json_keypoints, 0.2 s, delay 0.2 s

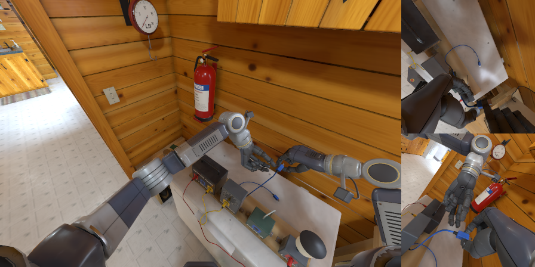R 422 -310 367, 29 17 -94, 69 64 33, 1, tips 15 36 124, 17 58 125, 7 45 62, -10 43 56, -22 42 51. L 427 -262 366, -50 -81 -30, -31 -16 94, 26, tips 15 -26 125, 24 -67 125, 6 -68 126, -10 -40 66, -22 -39 60. Base. Head 0 42. Camera 117 -3 811, 74 0 -67, 0 -100 0
{"right": {"points": [387.4, -330.8, 480.3, 415.3, -316.7, 364.0, 429.6, -303.5, 370.9], "thumb": [15.3, 36.1, 123.8], "index": [16.7, 58.2, 125.2], "middle": [6.7, 45.2, 62.4], "ring": [-10.0, 43.2, 55.7], "little": [-21.8, 41.7, 50.9]}, "left": {"points": [487.0, -164.8, 401.9, 419.5, -265.6, 387.7, 433.8, -258.4, 344.3], "thumb": [14.7, -26.3, 124.6], "index": [24.0, -67.2, 125.4], "middle": [6.3, -68.0, 125.6], "ring": [-10.0, -40.1, 65.7], "little": [-21.5, -38.9, 59.7]}, "base": [0.0, 0.0, 0.000], "head": [-0.002, 0.733]}

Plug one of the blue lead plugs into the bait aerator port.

{"right": {"points": [387.1, -331.5, 510.4, 415.0, -317.4, 394.1, 429.3, -304.3, 401.0], "thumb": [17.4, 53.4, 117.4], "index": [18.8, 41.5, 119.0], "middle": [6.6, 45.2, 62.4], "ring": [-10.1, 43.5, 55.5], "little": [-21.4, 41.5, 51.3]}, "left": {"points": [487.9, -165.7, 431.5, 420.3, -266.6, 417.5, 434.6, -259.3, 373.7], "thumb": [14.7, -26.4, 124.6], "index": [23.8, -67.3, 125.9], "middle": [6.4, -68.0, 125.8], "ring": [-10.0, -40.1, 65.4], "little": [-21.3, -39.1, 59.9]}, "base": [0.1, 0.0, 0.000], "head": [0.000, 0.732]}
